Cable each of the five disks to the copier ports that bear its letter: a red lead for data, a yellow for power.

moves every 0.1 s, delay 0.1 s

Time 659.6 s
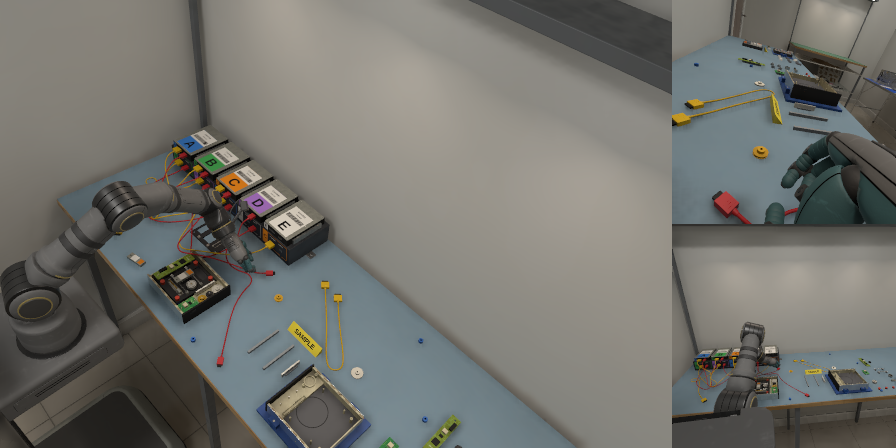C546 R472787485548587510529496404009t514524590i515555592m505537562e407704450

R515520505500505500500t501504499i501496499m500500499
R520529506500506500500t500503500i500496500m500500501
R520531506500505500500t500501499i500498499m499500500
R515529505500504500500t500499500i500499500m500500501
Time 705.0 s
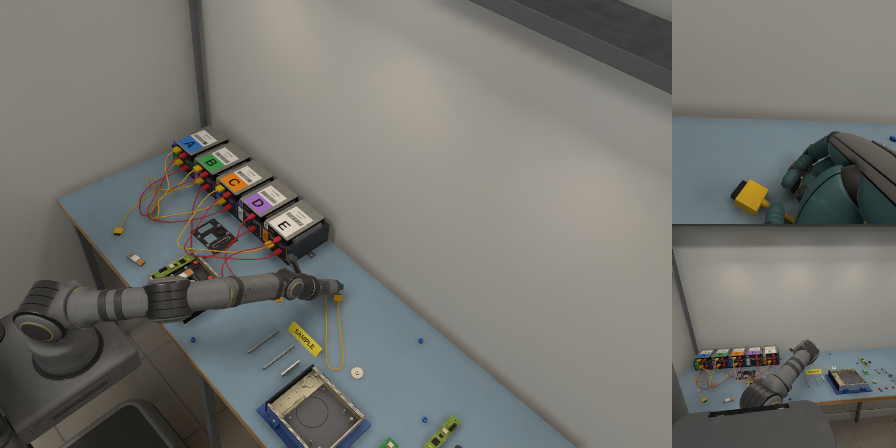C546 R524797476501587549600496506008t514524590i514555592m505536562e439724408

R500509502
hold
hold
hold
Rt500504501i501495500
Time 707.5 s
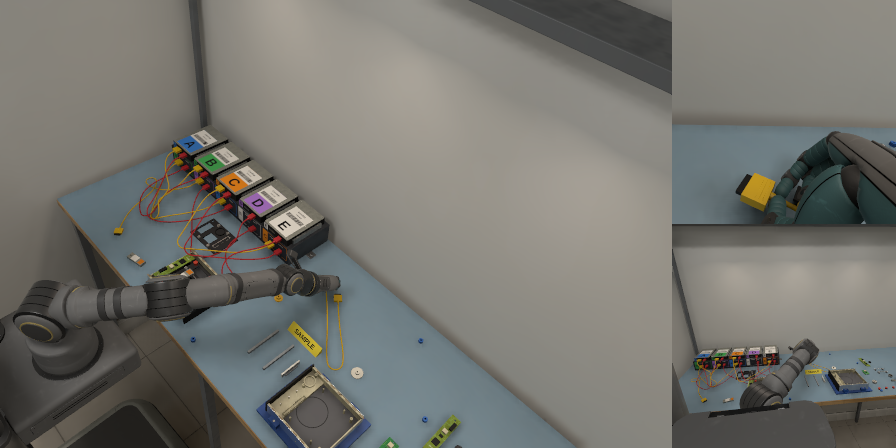C546 R524793477501587549600496506000t515530591i516543592m505536556e439723408

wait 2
R500497500500500501500
R501493499501500503500
R502484492504500504500
R502474483507500504500
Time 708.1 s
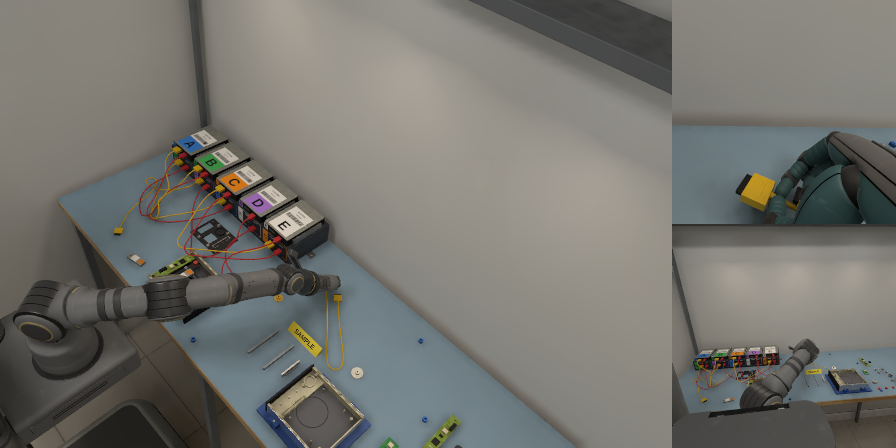C546 R524793477500587549600496506000t515530591i516543592m505537555e439723408

R503465471511500503500
R504458461515500503500
R505455454519500502500
R506452450523500502500t500505498i501495497
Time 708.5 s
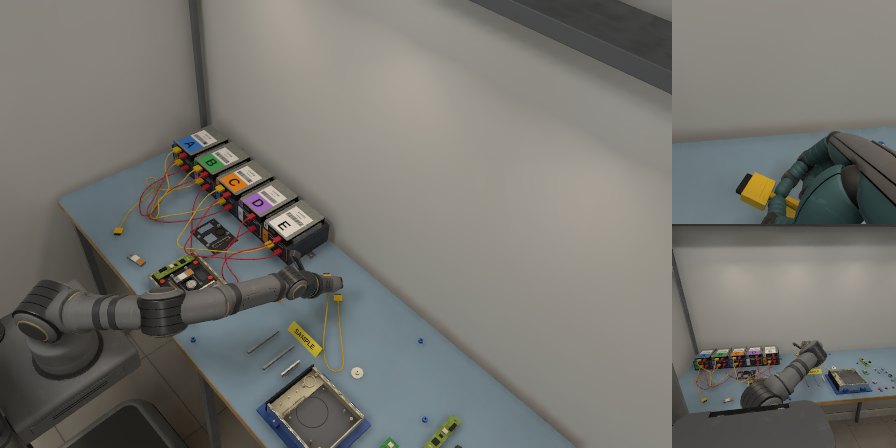C546 R524784470497583556600500505000t515530591i516543592m505537555e438723398

R507449448527500501500i501494497m500500499
R507447449530500501500t500506497i501494496
R508445451532501501500t500507497i501493496e483545456
R508445455533502501500t500508496i501492495m500500499
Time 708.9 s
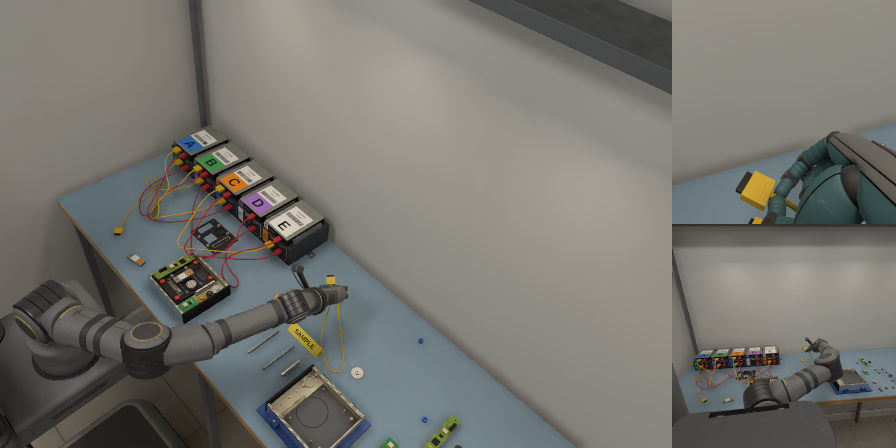C546 R526769456496566575600500505000t515530591i516542592m505537554e434730380

R508444461534505501500t500509496e488544477
R507443469534507500500i501492494e489535483
R507440477533511499500e490524486
R506437484530514499500t500509495
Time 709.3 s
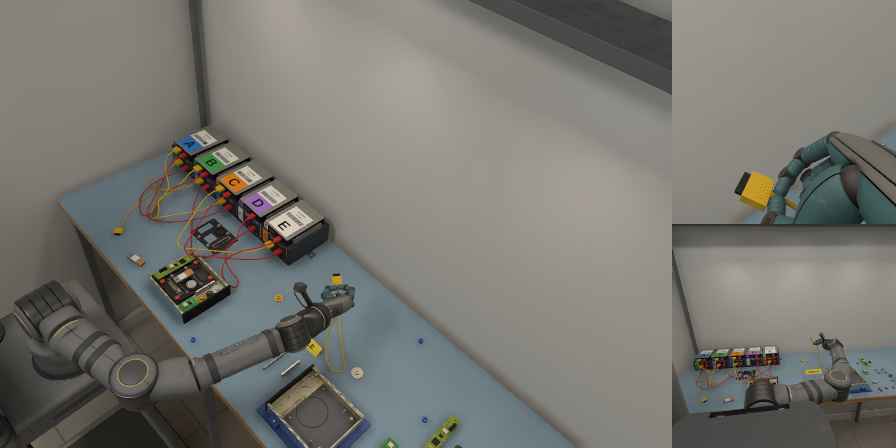C546 R529749443500533594600500500000t516531591i517542592m505537553e429745370

R505432491524518498500
R503428497518521498500
R500429504511522498500
R497433509506522499500t500507496i501493495
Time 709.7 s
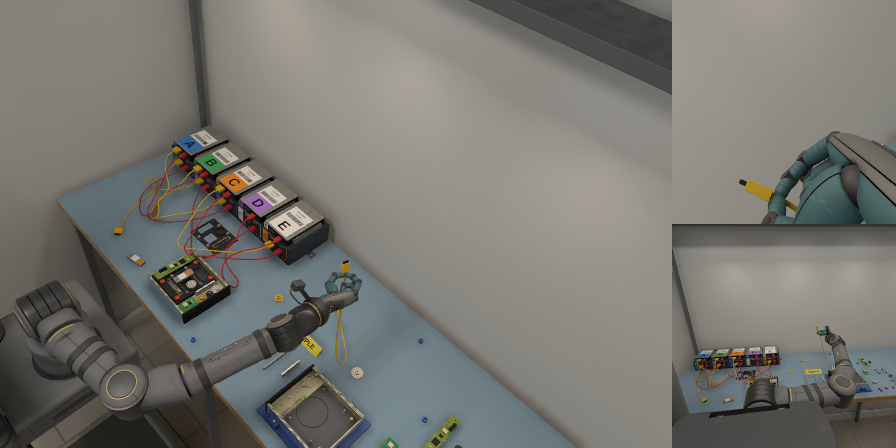C546 R531731440515510598599500485000t515531591i516542592m505537553e427740366

R495437514502521500500t500505498i501495497
R494438518500521500500t500504498
R494437520500521500500m500500501
R493436522500519499500t500506497
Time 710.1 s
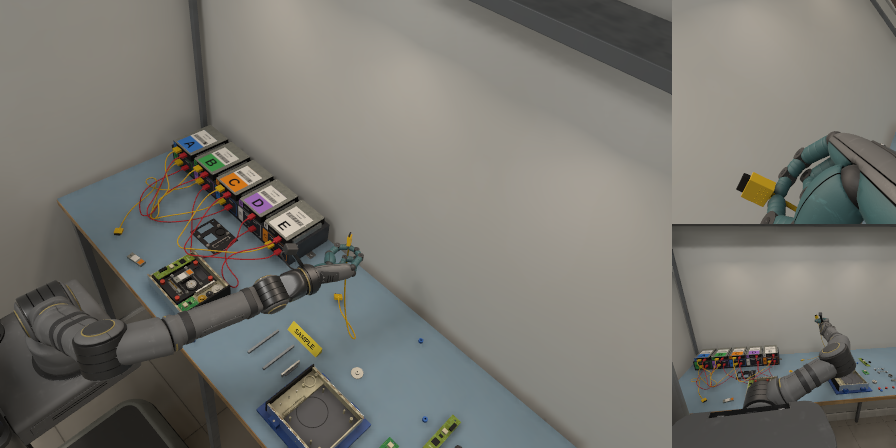C546 R531712444536506593593501464000t516530591i518542592m505537553e420707373

R493438523500517499500i500494496m500501500
R493441525500514498500t500507496i500493495
R492443528500511498500t500508496i501492495m500500499
R490445529501509498500
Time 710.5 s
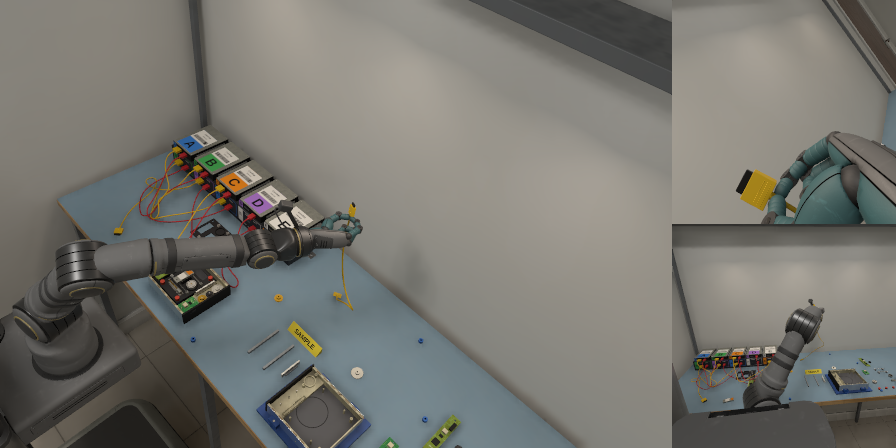C546 R530696451552507585585501448000t515531591i516542592m505538553e410685398

R487450529501507499500
R488463526501507499500t500507497i501493496
R487473523501507499500t500505498i501495497
R488481520501508499500t500504498i501496497m500500501
